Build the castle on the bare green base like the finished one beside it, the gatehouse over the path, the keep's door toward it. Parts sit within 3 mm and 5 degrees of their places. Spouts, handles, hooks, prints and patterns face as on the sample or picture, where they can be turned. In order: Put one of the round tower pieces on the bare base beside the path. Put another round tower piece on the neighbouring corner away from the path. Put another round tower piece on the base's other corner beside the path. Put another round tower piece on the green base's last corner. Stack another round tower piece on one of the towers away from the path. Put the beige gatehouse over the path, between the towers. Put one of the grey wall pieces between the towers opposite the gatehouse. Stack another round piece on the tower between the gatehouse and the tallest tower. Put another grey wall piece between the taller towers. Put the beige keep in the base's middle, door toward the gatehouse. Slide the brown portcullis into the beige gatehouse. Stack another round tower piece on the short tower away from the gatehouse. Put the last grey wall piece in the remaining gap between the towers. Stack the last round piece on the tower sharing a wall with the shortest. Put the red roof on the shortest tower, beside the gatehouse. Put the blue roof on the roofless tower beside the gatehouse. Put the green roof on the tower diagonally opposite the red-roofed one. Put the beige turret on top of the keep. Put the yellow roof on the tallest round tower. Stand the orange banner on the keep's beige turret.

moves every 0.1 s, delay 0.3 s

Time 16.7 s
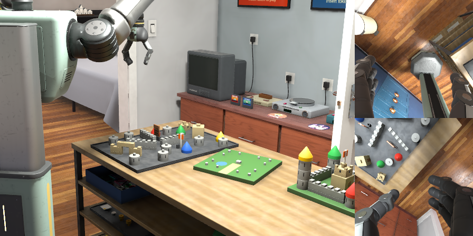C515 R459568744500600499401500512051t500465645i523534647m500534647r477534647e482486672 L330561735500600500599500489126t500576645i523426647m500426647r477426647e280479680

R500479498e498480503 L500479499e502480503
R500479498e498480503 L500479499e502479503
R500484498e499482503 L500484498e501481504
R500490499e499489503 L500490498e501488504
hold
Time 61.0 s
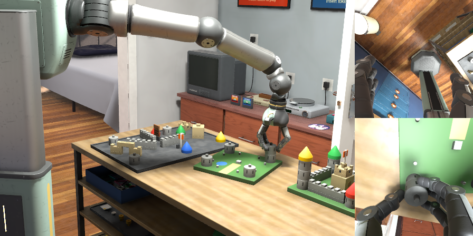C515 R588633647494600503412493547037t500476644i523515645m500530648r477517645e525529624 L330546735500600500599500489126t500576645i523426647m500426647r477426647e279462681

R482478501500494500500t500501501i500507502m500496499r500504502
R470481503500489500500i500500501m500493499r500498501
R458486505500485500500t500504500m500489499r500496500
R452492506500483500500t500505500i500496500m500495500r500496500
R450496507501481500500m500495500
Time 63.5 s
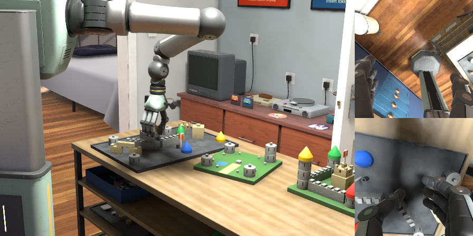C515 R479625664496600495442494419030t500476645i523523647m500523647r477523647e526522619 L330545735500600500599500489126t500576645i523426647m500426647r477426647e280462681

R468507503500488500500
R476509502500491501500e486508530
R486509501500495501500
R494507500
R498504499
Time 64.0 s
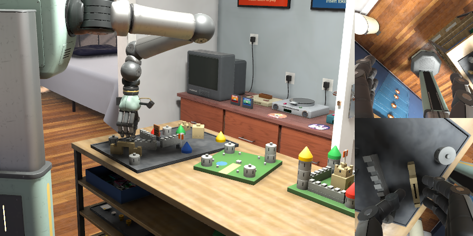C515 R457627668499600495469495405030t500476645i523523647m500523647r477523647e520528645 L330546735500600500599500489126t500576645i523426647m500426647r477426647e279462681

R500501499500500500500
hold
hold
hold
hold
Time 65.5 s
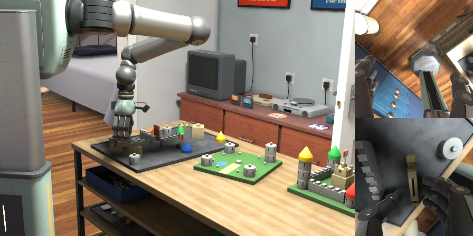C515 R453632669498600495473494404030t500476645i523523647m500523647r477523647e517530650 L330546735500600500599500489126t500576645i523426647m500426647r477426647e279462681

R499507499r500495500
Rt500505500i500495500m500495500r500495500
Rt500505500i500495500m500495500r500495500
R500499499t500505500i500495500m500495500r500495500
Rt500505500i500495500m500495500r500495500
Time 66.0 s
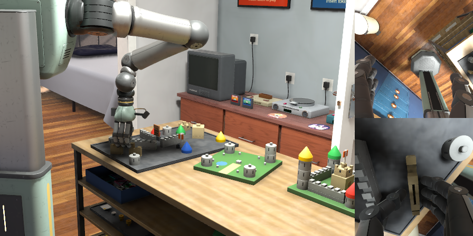C515 R453637669499600494473494404023t500479645i523520647m500520647r477519647e516533651 L330546735500600500599500489126t500576645i523426647m500426647r477426647e279462681

Rt500505500i500495500m500495500r500495500
Rt500501500i500499500m500499500r500499500
R500499499t500510496i500495498m500496498r500495498
R500495499t500519491i500491496m500491496r500490496
R500488499t500525486i500487494m500487494r500486494
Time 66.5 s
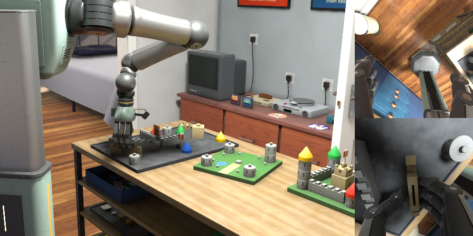C515 R453638669499600495473494404013t500483645i523514647m500514647r477514647e516533651 L330546735500600500599500489126t500576645i523426647m500426647r477426647e279462681

R504481498t500524487
R510477497t500524488i500487495m500487495r500486494
R523476496500502500500
R536479493500504500500i500486495
R546484491500505500500
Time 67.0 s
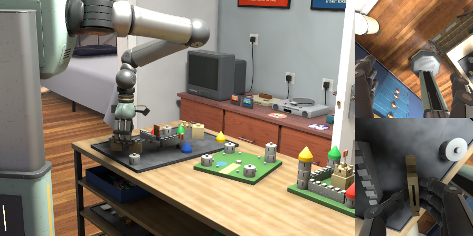C515 R454633668499600495473494404010t500486644i523513646m500513646r477513647e517531650 L330546735500600500599500489126t500576645i523426647m500426647r477426647e279462681

R550488490500505500500
R552492488500505500500
R552493487500505500500
R551493485499505500500
R549493483499505499500
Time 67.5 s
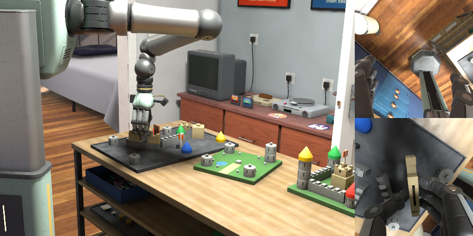C515 R474623665498600495466494406010t500486644i523513647m500513646r477513647e525522625 L330545734500600500599500489126t500576645i523426647m500426647r477426647e279462681

R549493480500505499500e494496458
R548493478500505500500e492498460
R547493475500505500500e492497464
R545494474500505499500e491491471
R545494471499505499500e492488475
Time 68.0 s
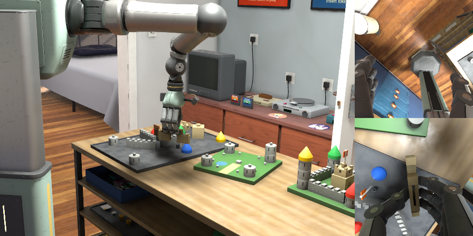C515 R499620657497600494458493409010t500486644i523513647m500513646r477513647e525518597 L330546735500600500599500489126t500576645i523426647m500426647r477426647e280462681

R544494470499505500500e492486480
R541496469500505500500e492487482
R541498468500505499500e493491485
R536503471500504499500e496495492
R530510475500503500500e499498498
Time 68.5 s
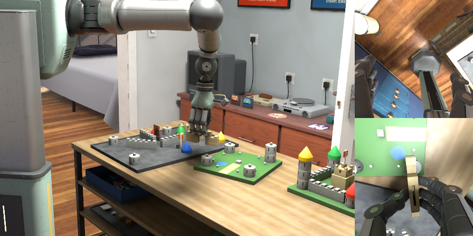C515 R526617641496600494449492414010t500486644i523513647m500513646r477513647e520513581 L330546735500600500599500489126t500576645i523426647m500426647r477426647e280463681

R521517481499503500500e501504501
R512522488e503506505
R505523495
R501522498
R499517499
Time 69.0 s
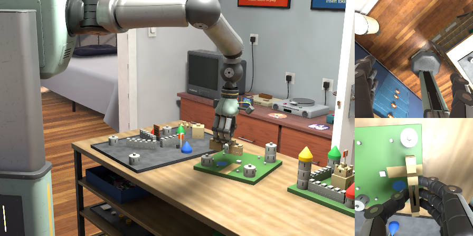C515 R544621627495600494443492418010t500486644i523513647m500513646r477513647e518511576 L330546734500600500599500489126t500576645i523426647m500426647r477426647e280462681

R498510499
R498503499
hold
hold
hold
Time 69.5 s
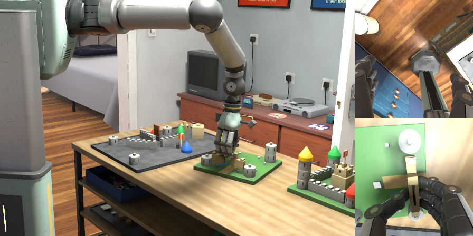C515 R546631626495600493443492418010t500486644i523513647m500513646r477513647e520513581 L330546735500600500599500489126t500576645i523426647m500426647r477426647e280462681

hold
R499501500
R499503499499500500500
R499504499
R499505500
R499506499
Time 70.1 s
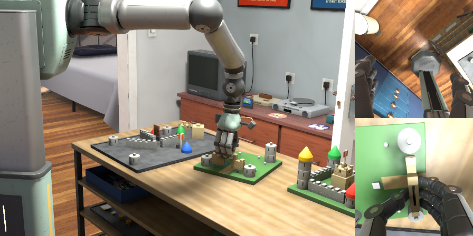C515 R546633626495600493443492419010t500486644i523513647m500513646r477513647e520513581 L330546735500600500599500489126t500576645i523426647m500426647r477426647e280462681

R499506499
R499506499
R499505499
R499503499
hold
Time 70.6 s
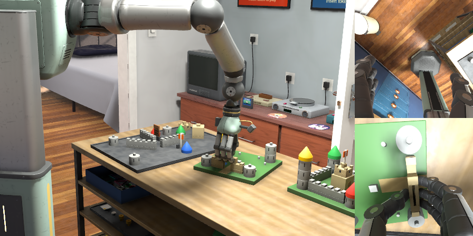C515 R546636625495600492443491419010t500486644i523513647m500513646r477513647e521514583 L330546735500600500599500489126t500576645i523426647m500426647r477426647e280462681

Rt500522489i500485494
hold
Rt500517492i500489495m500490496r500489495
R499502499t500506498i500496499m500497499r500496499
R499501499t500499500i500501500m500501500r500501500
R499500499
Rt500499500i500501500m500501500r500501500
R499499499i500501500m500501500
R499497499t500497500i500503500m500503500r500503500
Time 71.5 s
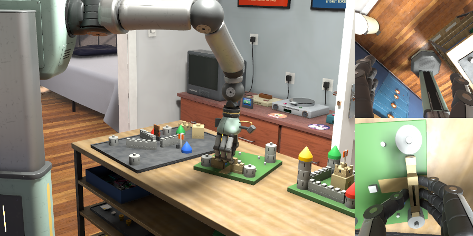C515 R546636625495600492443491419013t500484644i523515647m500515646r477514647e521514584 L330546735500600500599500489126t500576645i523426647m500426647r477426647e280462681

R499492499t500493500i500508500m500507500r500508500
R498487500t500491500r500508500
R492484505t500494500m500505500
R485483510500498500500i500502500r500502500
R474486519501496500500e499502497
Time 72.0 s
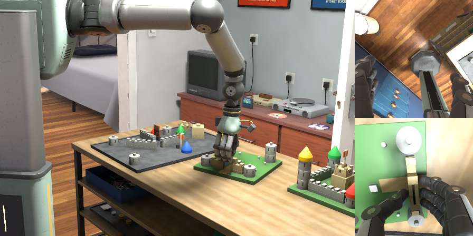C515 R546634625495600492443491419022t500480645i523520647m500519647r477519647e521513583 L330545735500600500599500489126t500576645i523426647m500426647r477426647e280462681

R464491525501496500500
R459496530500496499500
R456499531500495499500
R456500532501494500500
R455500532501494500500
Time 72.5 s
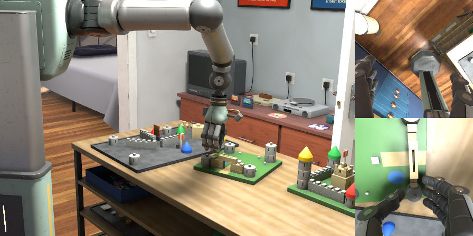C515 R533628635496600493447492416029t500476645i523523647m500523647r477523647e520513581 L330545735500600500599500489126t500576645i523426647m500426647r477426647e280463681

R455500532501495500500
R456500531501495500500
R456500531500495501500
R455500532500494500500
R455500532501494500500e502510550
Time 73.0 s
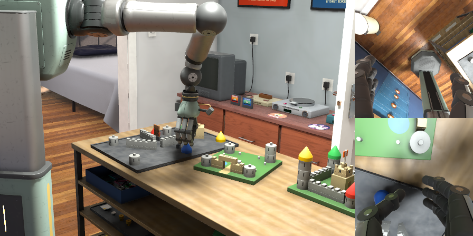C515 R510628653498600494456493411030t500475645i523523647m500523647r477523647e524517595 L330546735500600500599500489126t500576645i523426647m500426647r477426647e280463681

R456500531501495500500e497509552
R456500533501495500500e494508555
R457501530501495500500
R459501529501495500500
R464503525501495500500
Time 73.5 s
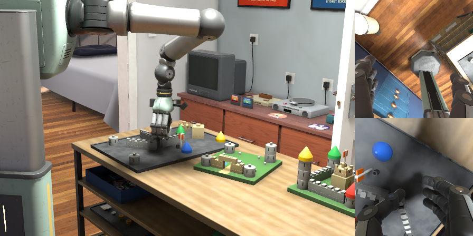C515 R487629672499600494465494406030t500475645i523523647m500523647r477523647e526522620 L330546735500600500599500489126t500576645i523426647m500426647r477426647e280462681

R472506520
R480509514500498500500
R488509507
R495507502
R498504500
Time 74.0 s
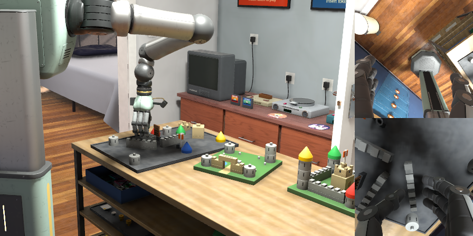C515 R469631686499600495472495404030t500475645i523523647m500523647r477523647e520528645 L330546735500600500599500489126t500576645i523426647m500426647r477426647e279462681

R499501499
hold
hold
R500504499500499501500
R500510499
R501515498
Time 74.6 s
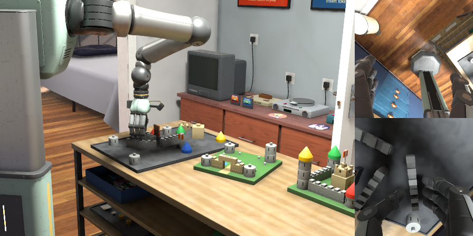C515 R466634687499600495473495404030t500475645i523523647m500523647r477523647e517530649 L330545735500600500599500489126t500576645i523426647m500426647r477426647e279462681

R500516499t500501500i500497500m500498500r500498500
R500512499t500504500i500494500m500495500r500494500
R500507500e498501504
R499503499t500504500i500494500m500495500r500494500
R499500499t500504501i500494500m500495500r500494500
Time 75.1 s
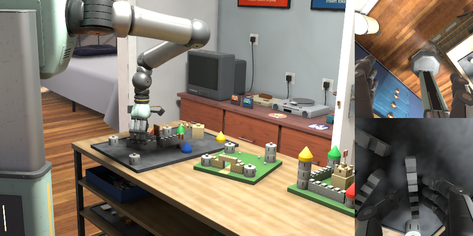C515 R467640687498600495474494404029t500475645i523523647m500523647r477523647e517533650 L330546735500600500599500489126t500576645i523426647m500426647r477426647e279462681

Rt500504501i500494500m500495500r500494500
Rt500505500i500494500m500495500r500494500
Rt500506500i500494500m500495500r500494500
Rt500501499i500499499m500495500r500499499
Rm500497500
